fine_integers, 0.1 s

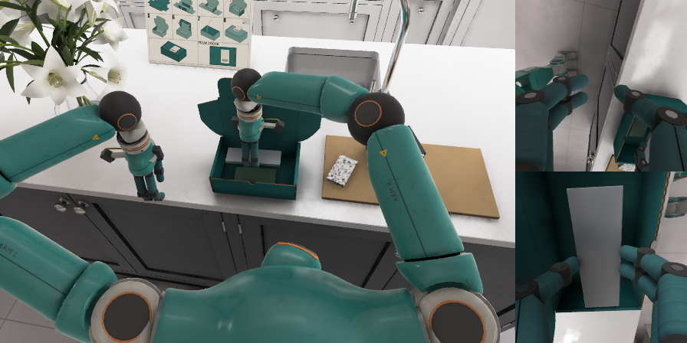R 504 71 102, -2 0 -100, -99 10 2, 44, tips 0 -33 145, 12 29 146, -12 28 146. L 353 287 178, 0 -1 -100, 100 0 0, 30, tips 0 24 145, 12 -22 146, -12 -23 146. Base. Camera -99 15 824, 60 5 -80, 2 -100 -5
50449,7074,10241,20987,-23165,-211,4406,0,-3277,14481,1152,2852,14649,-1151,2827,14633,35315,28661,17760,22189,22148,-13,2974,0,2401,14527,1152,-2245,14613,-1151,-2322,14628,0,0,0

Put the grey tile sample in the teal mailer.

50511,7202,6876,20810,-23329,-216,2910,0,-1153,13881,1152,1362,14296,-1152,1060,14183,35319,28563,17768,22195,22148,-13,2993,0,2432,14535,1151,-2256,14607,-1151,-2332,14623,3,-24,-3
